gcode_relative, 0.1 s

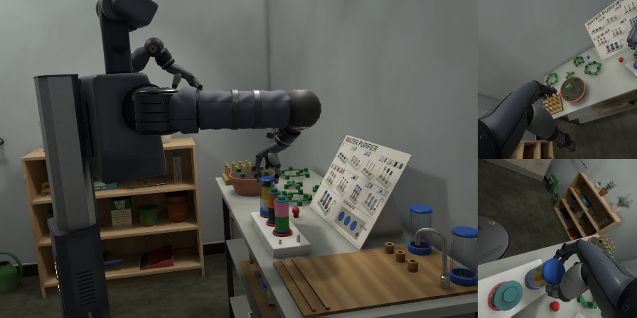R 498 -30 160, 0 -1 -100, -31 95 -1, 49, tips 14 15 124, 24 79 125, 6 78 125, -10 40 59, -21 40 54. L 403 378 427, 0 0 -100, -98 18 0, 96, tips 15 12 123, 21 -106 124, 4 -106 125, -13 -107 122, -28 -104 102. Base. Camera -261 -1140 502, 50 85 -20, 86 -51 -5

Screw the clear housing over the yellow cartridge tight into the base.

T1 G91 G1 X-0.2 Y0.4 Z-0.1 A0.0 B-0.4 C-7.5 S33.7
